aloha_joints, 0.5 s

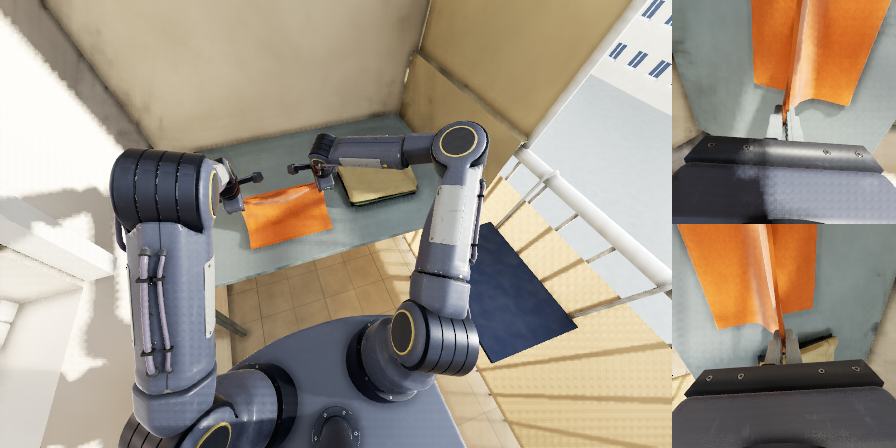R joints 21 56 47 87 98 -56 -36, 617 -151 926, 39 0 -92, 92 1 39, 4. L joints -38 56 -44 86 23 29 84, 616 120 926, 39 0 -92, -92 0 -39, 4. Torso joints 539. Base. Camera 42 -23 1541, 54 -17 -83, -31 -95 0
[-0.663, 0.982, -0.763, 1.504, 0.399, 0.499, 1.460, 0.04, 0.367, 0.974, 0.815, 1.516, 1.712, -0.981, -0.624, 0.04, 0.539, 0.000, 0.000, 0.000]

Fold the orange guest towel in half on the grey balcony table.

[-0.566, 1.100, -0.718, 1.356, 0.422, 0.497, 1.456, 0.01, 0.342, 1.091, 0.770, 1.376, 1.668, -0.932, -0.671, 0.00, 0.539, 0.000, 0.000, 0.000]
